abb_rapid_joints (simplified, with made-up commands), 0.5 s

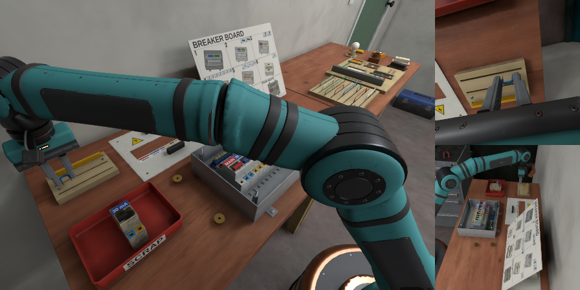R joints -14 33 58 0 89 34, 948 220 59, 0 0 -100, 35 94 0, 21. Base. Camera 488 373 460, 31 -69 -66, -90 -43 3
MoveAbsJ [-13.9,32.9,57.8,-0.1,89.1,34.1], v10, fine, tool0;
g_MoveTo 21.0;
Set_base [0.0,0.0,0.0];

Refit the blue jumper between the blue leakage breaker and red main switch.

MoveAbsJ [-12.1,21.7,68.7,-0.1,89.3,32.3], v300, fine, tool0;
g_MoveTo 15.1;
Set_base [-0.1,0.1,0.0];
